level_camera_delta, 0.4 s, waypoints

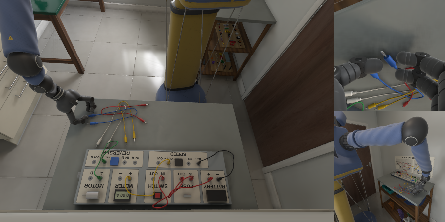R -341 773 425, 38 92 2, 35 -16 92, 19, tips 0 -22 159, 15 20 160, -15 21 160. Base. Camera 793, 7 86 51, 100 -8 0

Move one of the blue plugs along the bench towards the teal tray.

R508510498500500500501t500500500i500500500m500501500 B500500500
